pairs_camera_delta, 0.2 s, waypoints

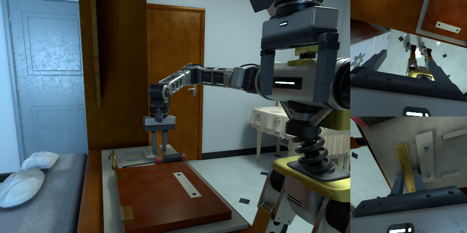R -58 119 894, 0 98 17, -96 5 -28, 25. L 194 -43 406, 0 98 18, -30 -17 94, 110. Base. Camera 298, 0 -98 -17

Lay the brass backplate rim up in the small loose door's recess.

R: position x=+0 y=-5 z=-1 grip=-25 | base forward=+0 left=+0 turn_left=+0.0
